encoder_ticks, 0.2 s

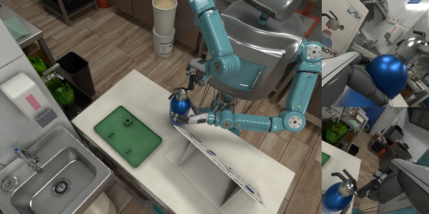R joints 148 3 -138 88 145 -109 172, 391 -164 329, -4 -10 -99, -57 -81 10, 23, tips 15 28 124, 24 66 125, 6 66 124. L joints 56 15 -82 88 37 -2 102, 428 -185 137, -33 -94 -12, -94 33 1, 94, tips 15 9 124, 21 -100 125, 4 -99 127. Torso joints 351. Camera 1001 -14 1030, -50 -24 -83, -46 89 2
3733,2081,480,3049,3692,808,4010,23,15,28,124,24,66,125,6,66,124,2689,2215,1111,3054,2467,2025,3209,94,15,9,124,21,-100,125,4,-99,127,351

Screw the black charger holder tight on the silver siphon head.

3742,2085,489,3069,3671,822,3979,23,14,28,124,24,67,125,6,67,125,2689,2216,1108,3050,2467,2031,3208,79,12,-29,127,20,-79,128,5,-81,127,352
